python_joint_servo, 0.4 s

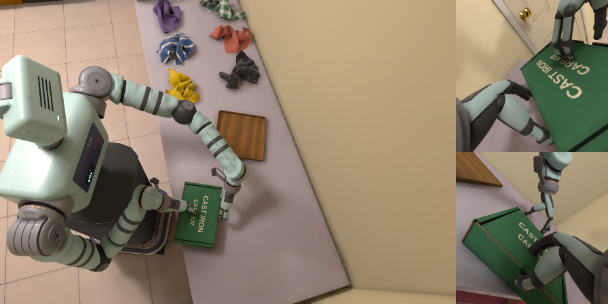R joints 13 10 -42 128 22 -120 83, 366 -62 81, 12 0 -99, 99 -2 12, 54, tips 13 7 104, 18 73 106, 3 74 105. L joints 70 19 -65 53 122 -71 -33, 518 -30 66, -11 -1 -99, -2 100 0, 76, tips 13 5 104, 17 -83 106, 3 -83 106. Torso joints 321. Base. Camera 456 -299 1180, 5 42 -91, 99 10 10
right.servo_j([0.222, 0.177, -0.734, 2.230, 0.392, -2.092, 1.457])
right.gripper.move(0.054)
right.move_thumb(0.013, 0.007, 0.104)
right.move_index(0.018, 0.073, 0.106)
right.move_middle(0.003, 0.074, 0.105)
left.servo_j([1.220, 0.330, -1.134, 0.918, 2.135, -1.242, -0.582])
left.gripper.move(0.076)
left.move_thumb(0.013, 0.005, 0.104)
left.move_index(0.017, -0.083, 0.106)
left.move_middle(0.003, -0.083, 0.106)
torso.move(0.321)
base.move(0.000, 0.000, 0.000)

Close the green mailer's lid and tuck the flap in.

right.servo_j([0.254, 0.187, -0.743, 2.260, 0.444, -2.162, 1.510])
right.gripper.move(0.050)
right.move_index(0.017, 0.070, 0.105)
right.move_middle(0.003, 0.069, 0.105)
left.servo_j([1.221, 0.334, -1.135, 0.925, 2.134, -1.241, -0.577])
left.move_thumb(0.012, 0.005, 0.104)
left.move_index(0.017, -0.084, 0.106)
left.move_middle(0.003, -0.084, 0.106)
